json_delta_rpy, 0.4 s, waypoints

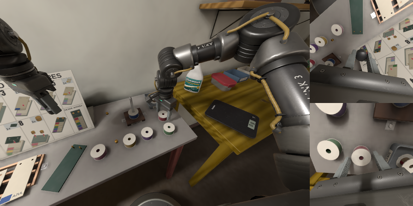R 506 -111 34, 0 0 -100, 83 56 0, 67. L 431 298 200, 0 0 -100, 47 88 0, 30. Base. Camera 134 -12 446, 74 -11 -66, -14 -99 0

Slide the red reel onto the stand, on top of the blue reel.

{"right": {"position": {"x": -0.9, "y": 0.4, "z": -2.0}, "grip": 0.44}, "left": {"position": {"x": -0.3, "y": 0.2, "z": 0.1}, "grip": 0.20}, "base": {"forward": -0.2, "left": 0.0, "turn_left": 0.0}}
